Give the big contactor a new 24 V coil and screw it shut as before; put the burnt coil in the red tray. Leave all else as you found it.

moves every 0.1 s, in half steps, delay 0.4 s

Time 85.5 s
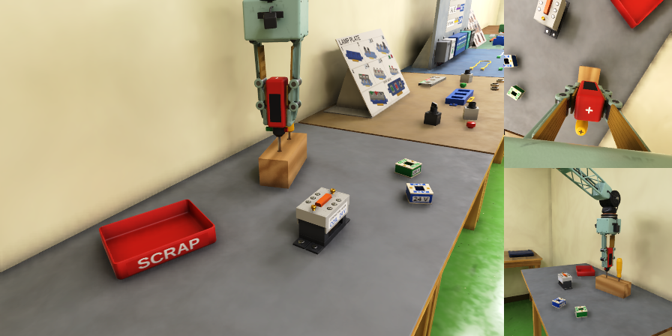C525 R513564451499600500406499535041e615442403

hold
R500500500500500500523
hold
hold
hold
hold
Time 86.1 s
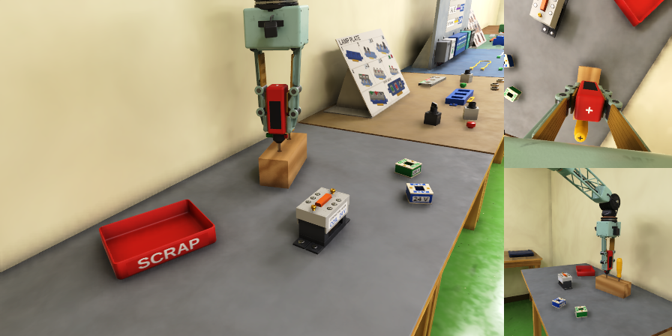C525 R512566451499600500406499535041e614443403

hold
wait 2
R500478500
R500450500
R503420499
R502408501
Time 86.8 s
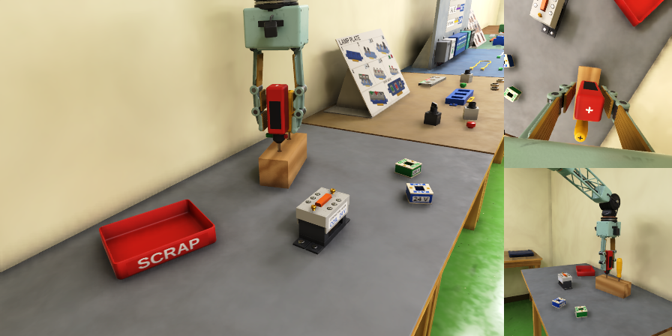C525 R512566451499600500406499535064e614443403

R500402500
R500404494498502499514
R509430465499506497500
R517460434499510497500
R521498410501512498500
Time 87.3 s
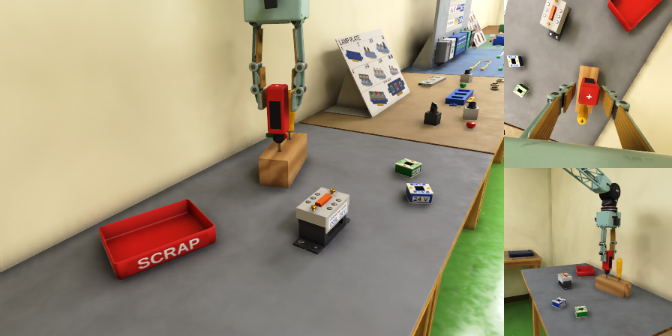C525 R513547451498600501406498535064e618434401

R523524404501514498500
R523542404499514497500
R522550408499514497500
R523552410499514497500
R523554412496512499500
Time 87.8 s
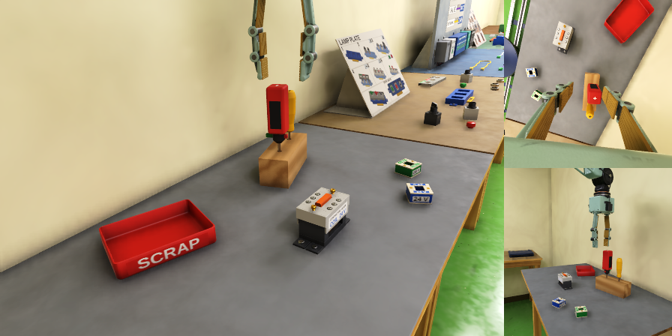C525 R516536435498600501410498543078e623419390

R522558414496512499500
R520562418498512499500
R520568420498512499500
R521570427498510499500
R515566444498508499500
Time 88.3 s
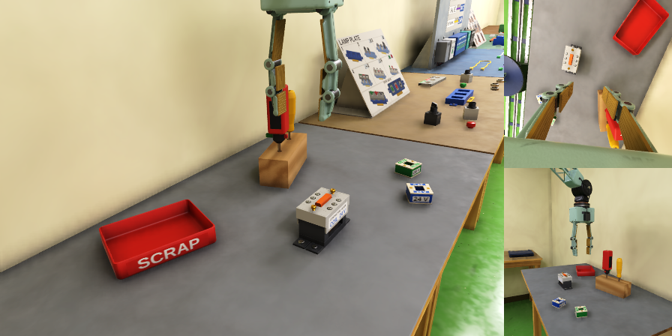C525 R523551410499600501416499554078e624412377

R510558461
R505542482496502499500
R501526496
R501512503
R500506500
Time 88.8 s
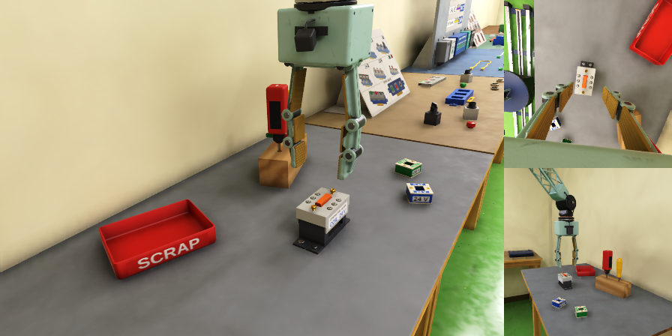C525 R527569391500600501422499562078e620415369

R500504500500500500500
R500502500
hold
hold
R500516500500498500500
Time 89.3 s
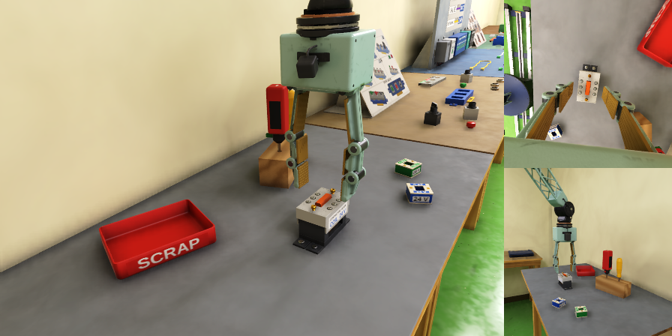C525 R528575390500600500422500563078e618417369

R501532503
R501542503
R500538500
R500524500
R500510500
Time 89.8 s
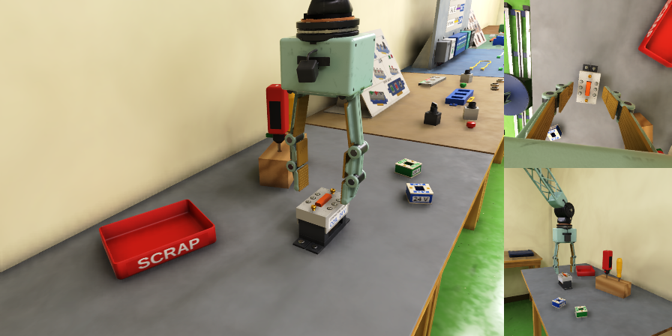C525 R528577389500600500422500562078e618418369

hold
R500498500500500500468
hold
R500500500
hold
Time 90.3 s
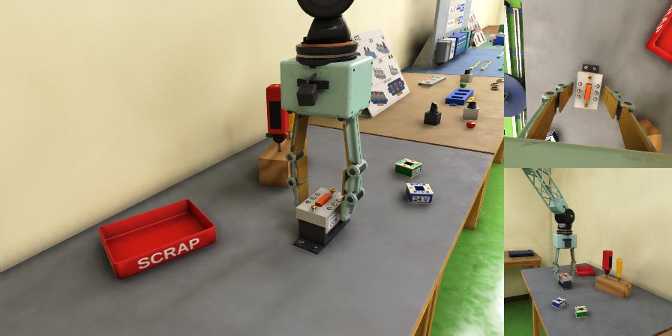C525 R528584390500600500422500562078e615422370

hold
hold
hold
R500494500
R500490500
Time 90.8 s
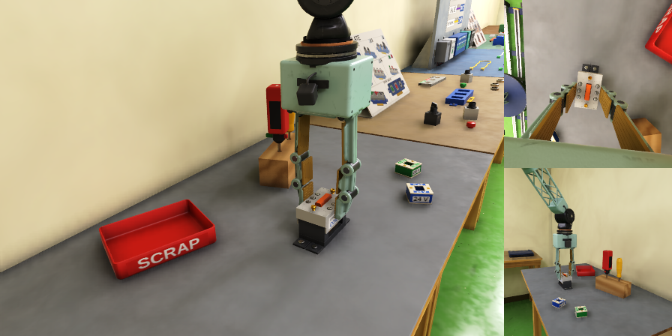C525 R528584390500600500422500562057e615422370

R500490500
hold
hold
R500478500
R500456500
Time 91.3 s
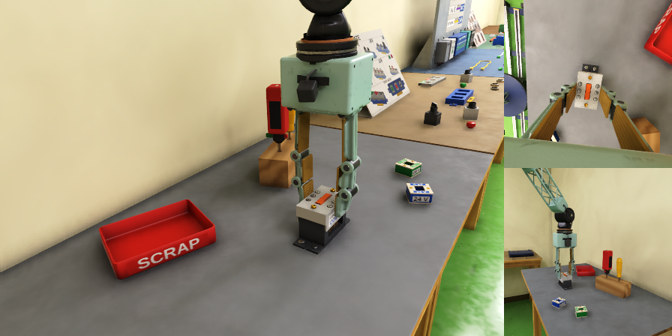C525 R528582390500600500422500562057e615421370

R500440500
R503444497
R519452484
R537464469500500500500
R555484457
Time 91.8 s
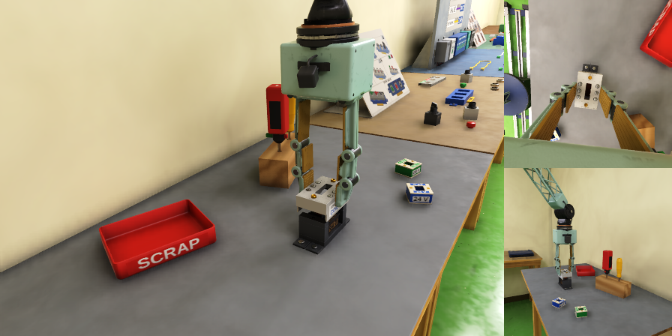C525 R528576390500600500422500562057e617419370

R565506448
R563526447
R559542452
R546558462
R535568470
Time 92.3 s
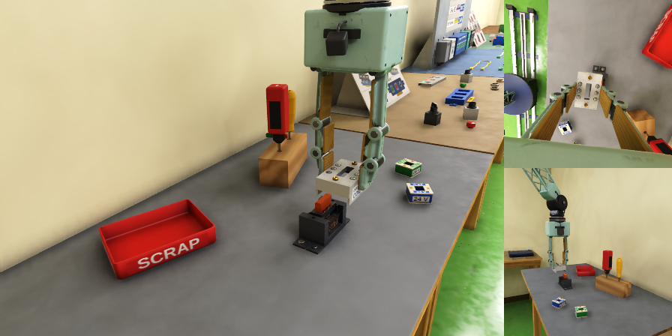C525 R539568381498600501422498562057e627404363

R522564483
R511554493
R503540499
R500532500
R500520500
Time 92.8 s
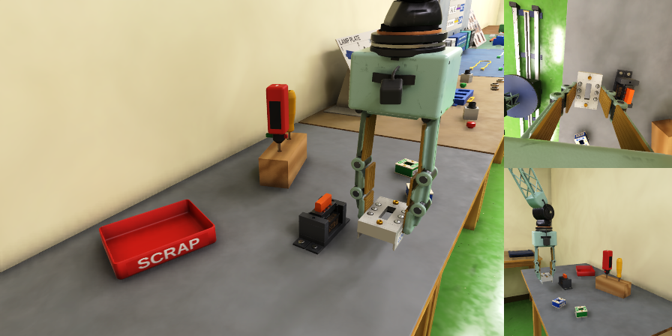C525 R551584371500600501422500562057e624407359

R500510500
hold
hold
R500502500500500500521
hold
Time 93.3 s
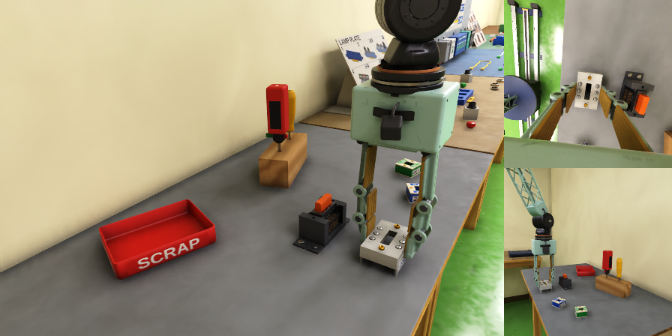C525 R551591371500600500422500562057e620412360

hold
hold
hold
hold
hold
hold
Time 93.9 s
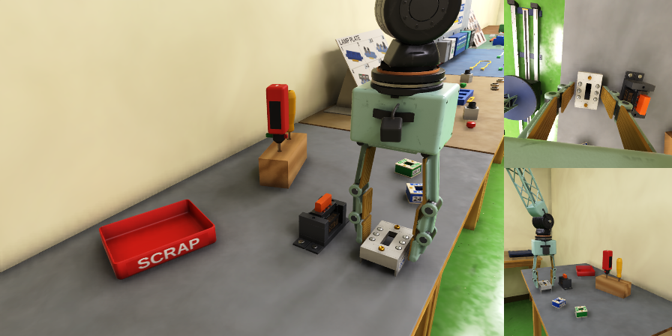C525 R551592371500600500422500562078e620412360

R500474500
R497450501500500500460
R484438513500500500460
R466446528500500500460
R450454541498500499460
R441460548500500500472
R435474552
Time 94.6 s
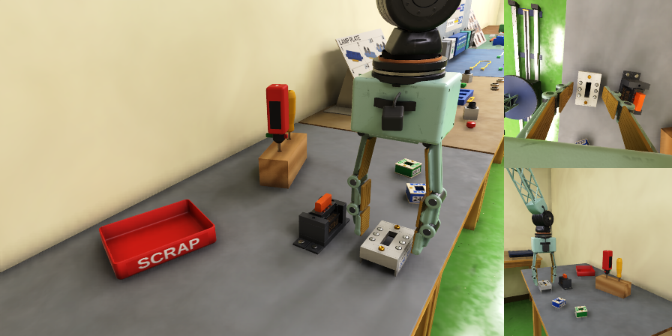C525 R550584371500600500422500562077e624407360

R435484552
R442502546500500500500
R454520536
R475538521
R493546508
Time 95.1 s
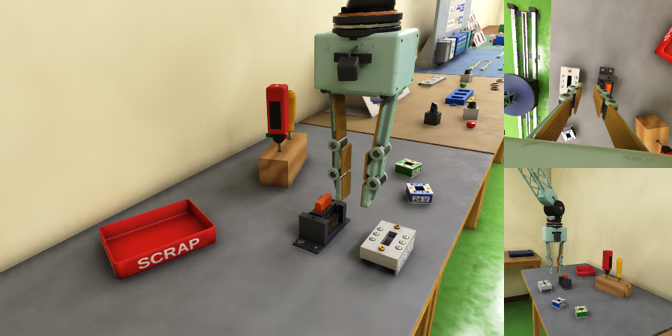C525 R536573383500600500422500562030e621412367

R500534500
R502518501
R500506500
hold
hold
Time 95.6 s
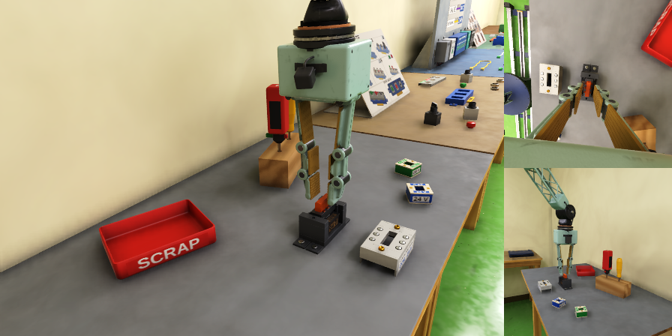C525 R528579390501600499422502562030e616421370

R500500500500500500470
hold
hold
hold
hold
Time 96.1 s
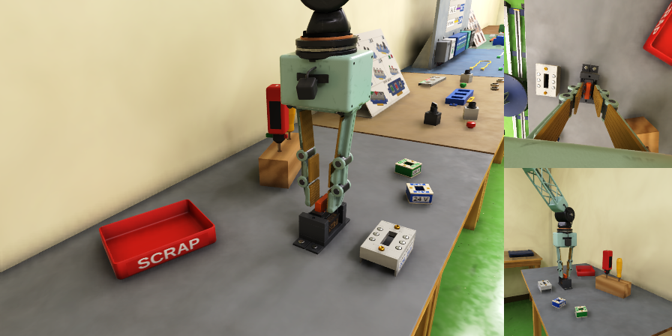C525 R528582390500600500422500562030e615421370

hold
hold
hold
R500480500
R497460503
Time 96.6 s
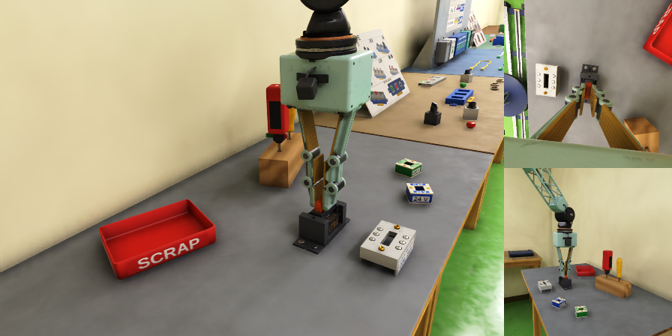C525 R528582390500600500422500562011e615421370

R473460522
R446480542500500500500
R431516553
R428542554
R446562542
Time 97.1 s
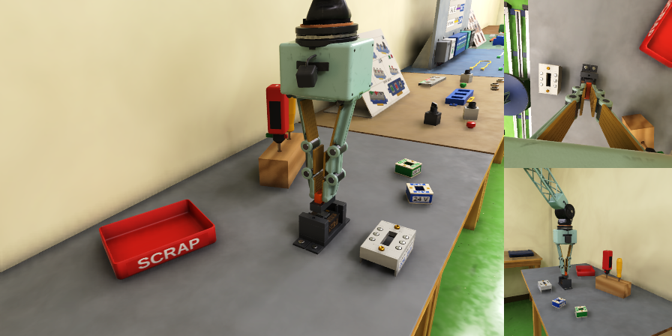C525 R525575392499600500422499562011e617419370

R469564525
R486550510
R495536502
R501520498
R501510498
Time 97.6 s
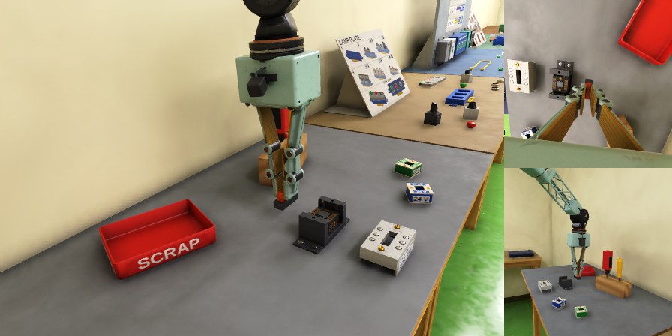C525 R511585403503600498422503562011e608438377

hold
R500502500
hold
hold
R500500500500500500519
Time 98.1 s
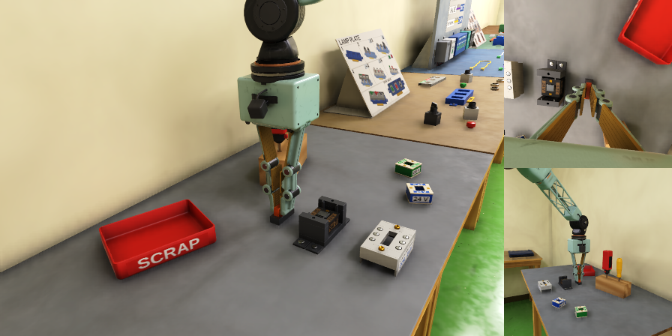C525 R510592403500600500422500562011e605442378

hold
hold
hold
hold
hold
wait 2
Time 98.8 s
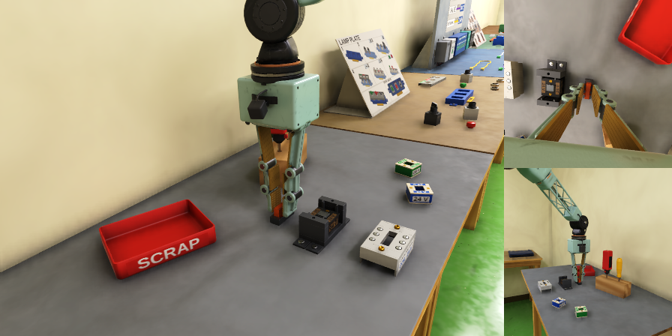C525 R510592403500600500422500562030e605443378

R500478500
R503456499500500500532
R517438489
R533440476
R552454458
R567478448
R563508451
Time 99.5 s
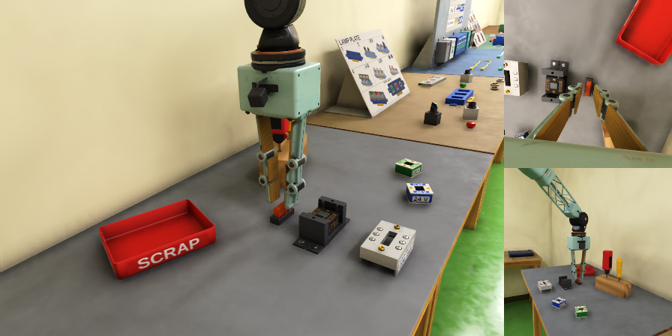C525 R511584403500600500422500562032e608436377

R549526461
R527538478
R508540495
R499542502
R499540502
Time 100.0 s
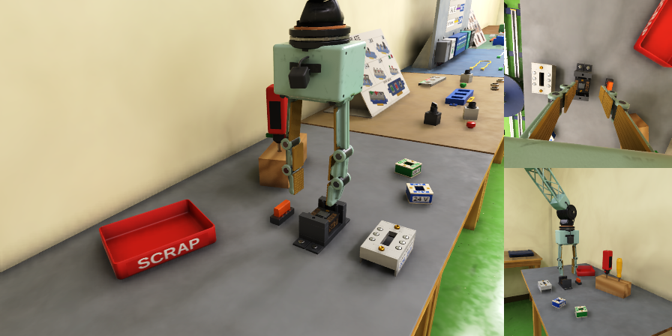C525 R525579391498600501422498562062e616421371

R500528500
R500516500
hold
hold
R500498500500500500469
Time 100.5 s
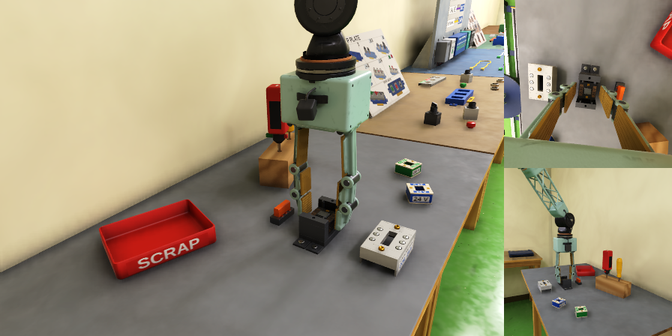C525 R528590390500600500422500562062e613425371

hold
hold
hold
hold
hold
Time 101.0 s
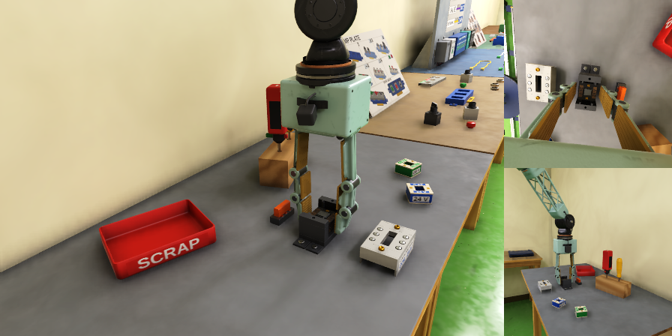C525 R528591390500600500422500562059e612427371

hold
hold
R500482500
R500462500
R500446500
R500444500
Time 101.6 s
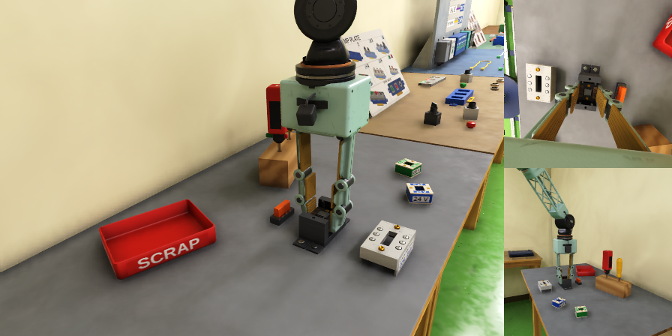C525 R528591390500600500422501562042e612427371

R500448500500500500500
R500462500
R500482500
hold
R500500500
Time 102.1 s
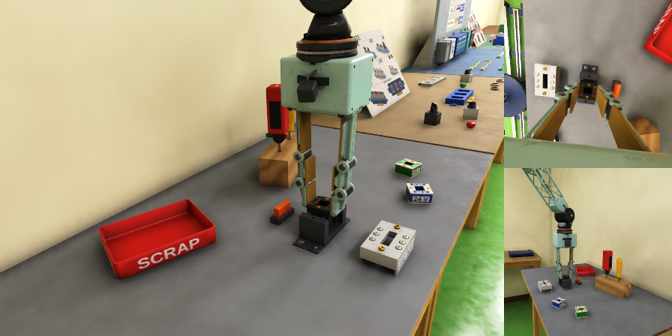C525 R528581390500600500422500562044e616420370

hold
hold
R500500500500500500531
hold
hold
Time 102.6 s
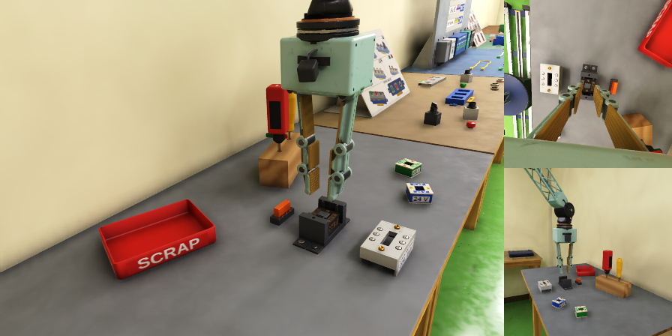C525 R528576390500600500422500562031e618417369

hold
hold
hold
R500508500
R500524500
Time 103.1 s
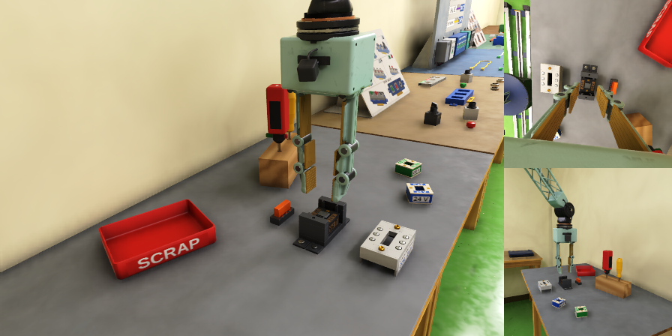C525 R528576390500600500422500562061e618417369

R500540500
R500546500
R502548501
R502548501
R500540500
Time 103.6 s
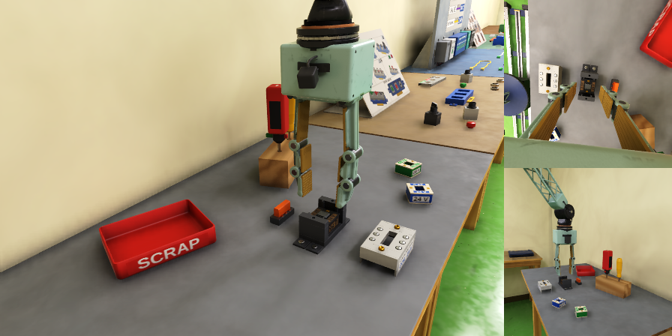C525 R528579390500600500422500562062e617419370

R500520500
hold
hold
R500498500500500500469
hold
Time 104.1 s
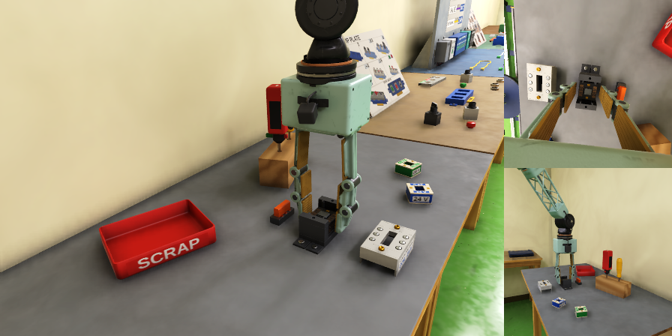C525 R528592390500600500422500562062e612427371

hold
hold
hold
hold
hold
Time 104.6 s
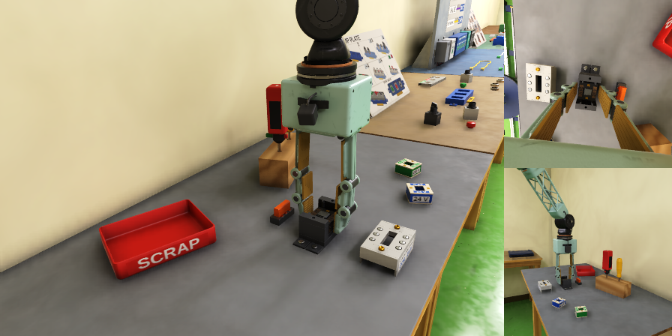C525 R528591390500600500422500562044e612426371

hold
R500482500
R500462500
R500446500
R500444500
R500448500
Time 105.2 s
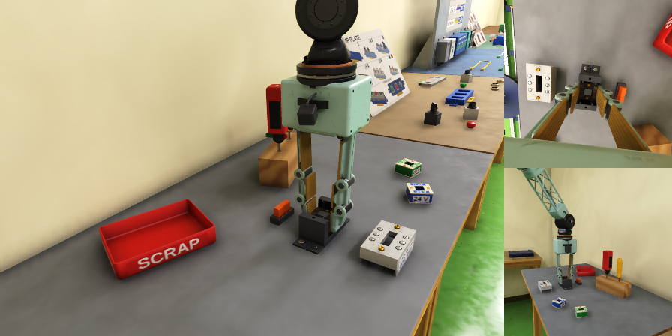C525 R528591390500600500422500562042e612426371

R500460500
R500480500
hold
hold
hold
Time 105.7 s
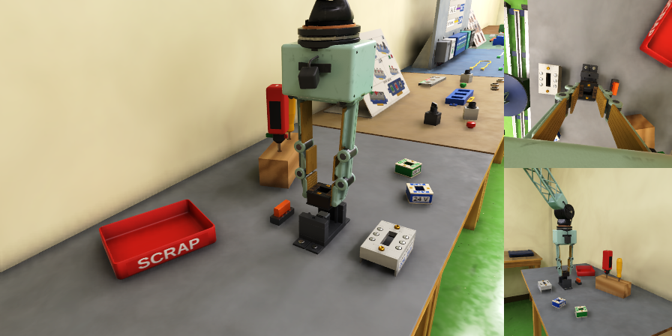C525 R528576390500600500422500562042e618418370

B500501500
B500507500
B500518500
B500530500
B500541500
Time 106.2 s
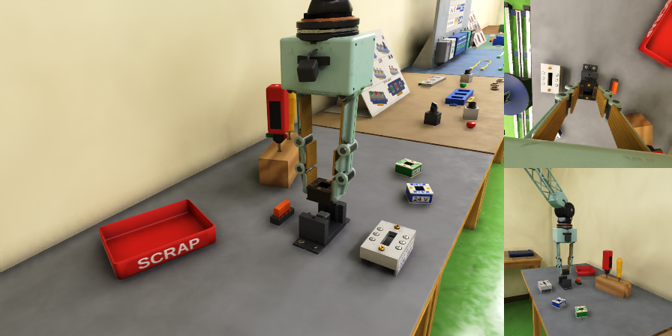C525 R528576390500600500422500562042e618418370

B499550500
B499556500
B500559500
B500558499
B500553499
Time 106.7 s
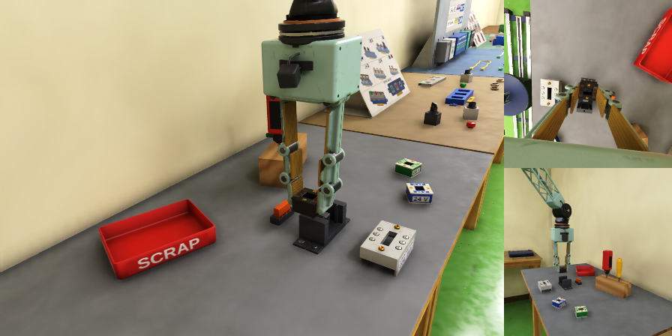C525 R519576378500600499422500562042e610417360

B500547500
B499539500
B499529500
B500516500
hold
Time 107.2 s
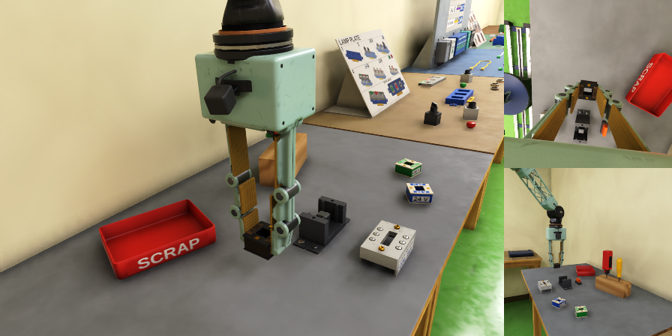C525 R498576352500600500422500562042e588418332

hold
hold
hold
hold
R489482513500504500500
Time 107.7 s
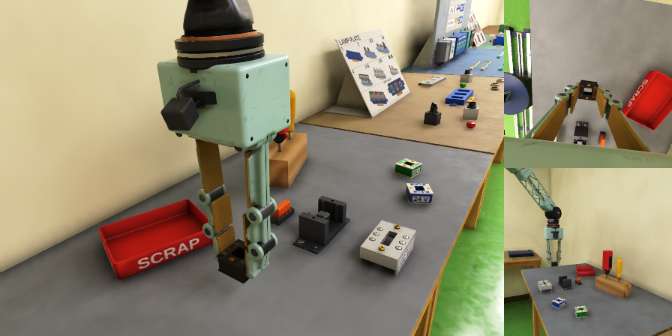C525 R493576346500600500422500562042e583418325

R473466531500510500500
R454466553498520499500
R439482571500526500500
R431494581500528500500
R428500584501530503500
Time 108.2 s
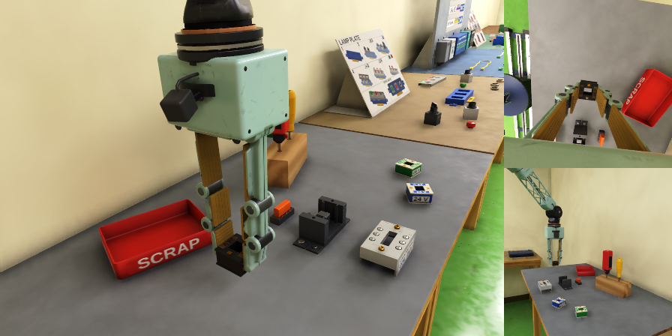C525 R490572349500600500424500565042e583418327

R426510583502530505500
R428516582503528503500
R435524576503526503500
R440530569504526506500
R450536558504522506500
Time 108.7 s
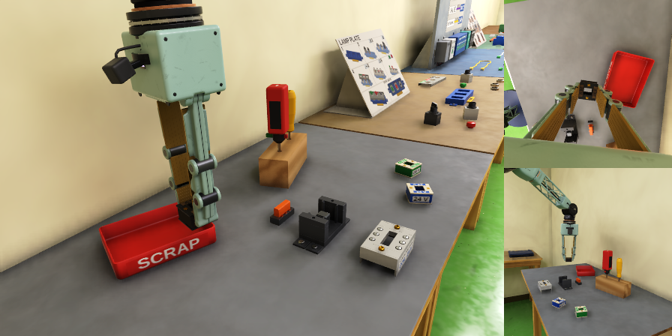C525 R474569368502600499442502581042e576433336

R460544545503516503500
R474546529503508503500
R488534510
R497516501
R498510499
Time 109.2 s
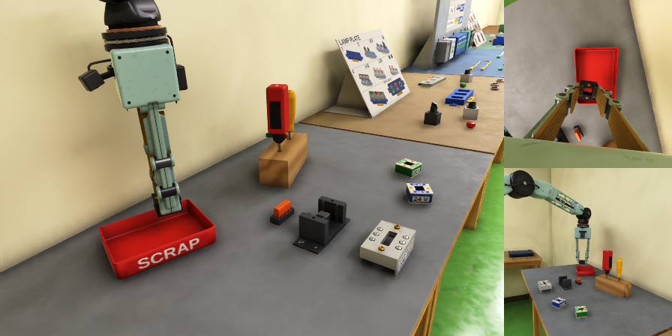C525 R459576386501600499462501593042e567463348

hold
hold
hold
hold
hold
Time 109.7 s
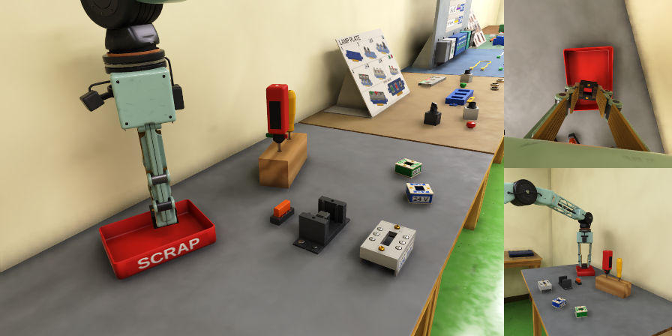C525 R456583389500600500464500593042e565473349

R501500503
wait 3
R499518502500502500500
R497536503
R494546504
R496538505
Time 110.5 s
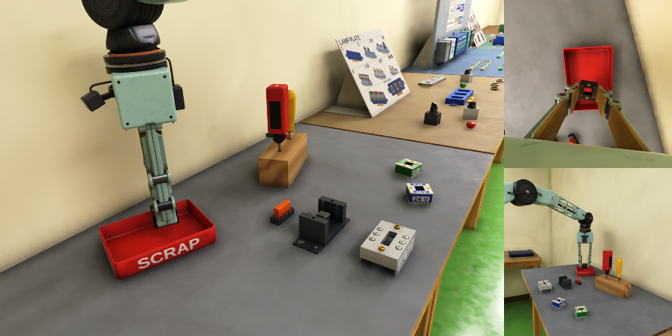C525 R456583389500600500464500593042e565473350

R496526505
R499516502
hold
hold
hold
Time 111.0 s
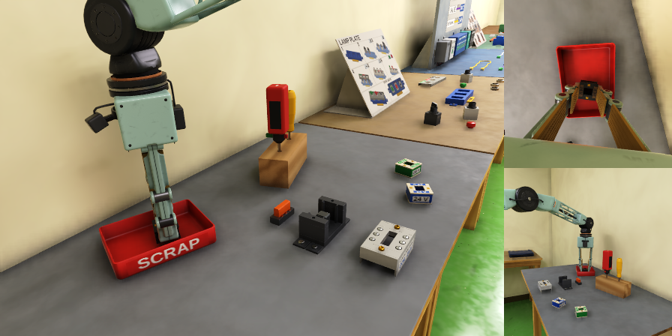C525 R455593390500600500465500594042e563482351

R498502499500500500520
hold
hold
hold
hold
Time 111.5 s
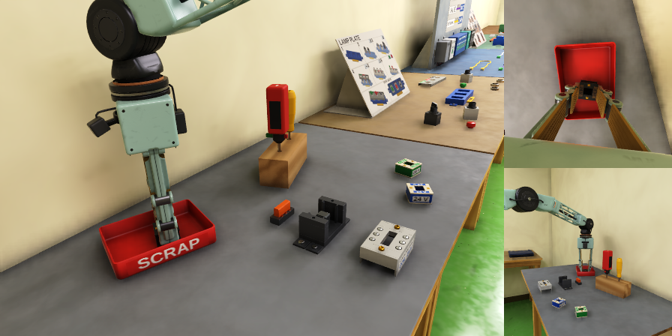C525 R455593390500600500465500594042e563481351

hold
R500474500
R506450502
R528444506500504500500
R551458511498506499500
R572468514498508499500
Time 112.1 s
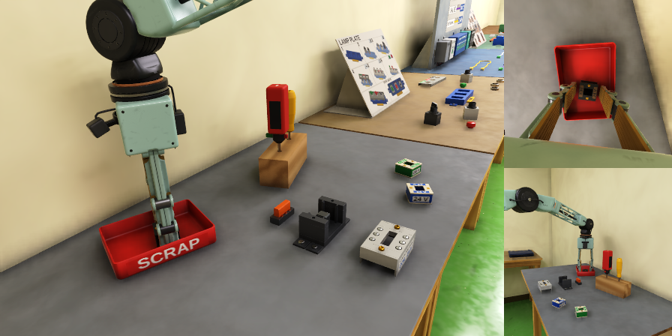C525 R455593390500600500465500594062e563481351

R586472515500510500500
R595478519499512497500
R601480521499512497503
R601486521499512497500
R602486519500512496500
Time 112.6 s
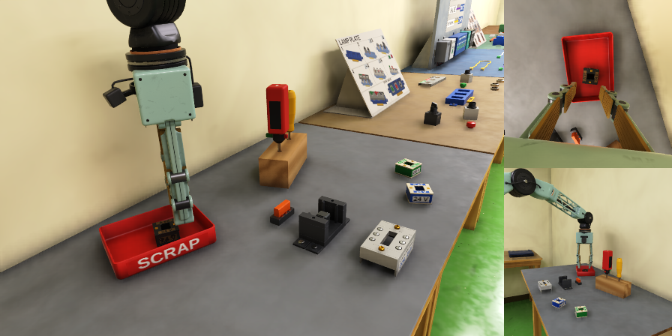C525 R465582392499600500469500595062e570458352

R601490521498514495500
R601492521498514495500
R600492523498512495500
R599494520500512496500
R601496521500512496500
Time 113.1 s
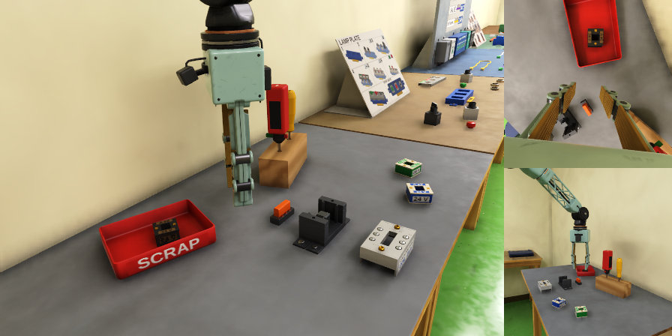C525 R496577398498600501482499598065e588426356

R601496521498512495500
R600498523498512493500
R600498523500512496500
R601500521500512496500
R601502521500512496500
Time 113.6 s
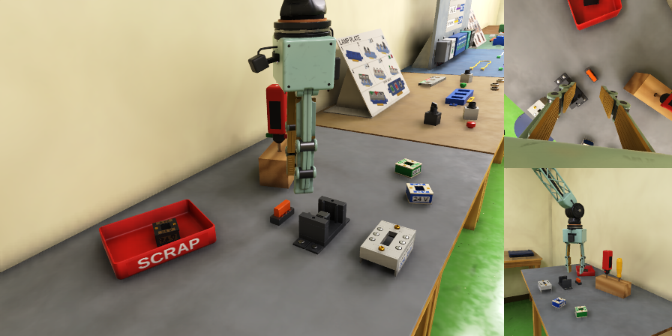C525 R521576403497600500493499600065e600413359

R599506520500512496500
R600504523500514496500
R600508523498514495500
R599512520498512495500
R589520519500510496500
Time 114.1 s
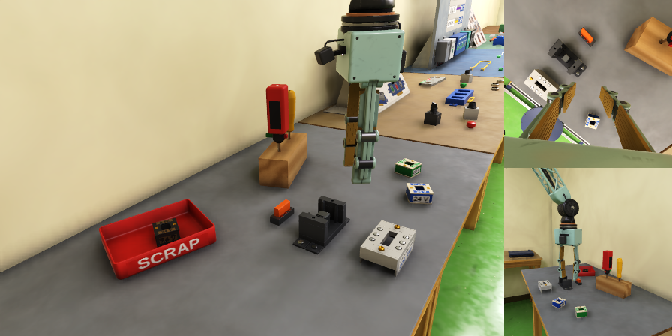C525 R552576409498600500506500600065e617400366

R570528514501508496500
R541530509500506496500
R516526504
R502518501
R498510499
